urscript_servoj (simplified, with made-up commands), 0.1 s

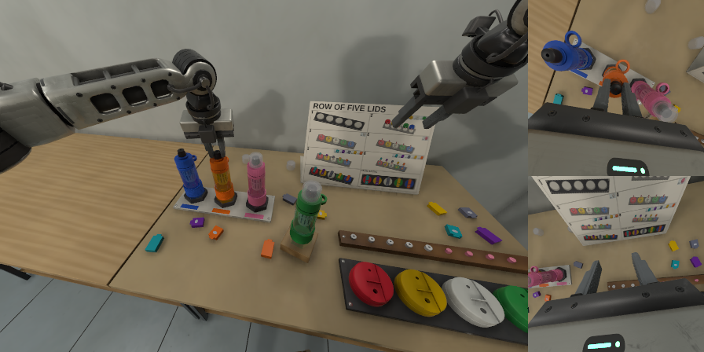R joints 131 73 -107 111 -93 87 46, 458 -363 1112, 49 -8 -87, -17 -99 0, 55. L joints 98 22 -88 80 -97 88 58, 551 83 1002, 26 0 -97, 0 -100 0, 21. Torso joints 383. Base. Head -5 40. Camera 125 -8 1266, 76 -7 -64, -9 -100 0
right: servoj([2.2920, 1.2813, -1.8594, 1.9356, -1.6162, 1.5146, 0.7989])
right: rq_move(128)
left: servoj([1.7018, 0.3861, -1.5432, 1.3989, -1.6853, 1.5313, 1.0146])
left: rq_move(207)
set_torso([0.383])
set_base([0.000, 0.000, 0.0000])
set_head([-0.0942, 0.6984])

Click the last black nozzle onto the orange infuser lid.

left: servoj([1.6984, 0.3863, -1.5450, 1.4001, -1.6880, 1.5286, 1.0155])
left: rq_move(255)
set_base([0.000, 0.000, -0.0004])
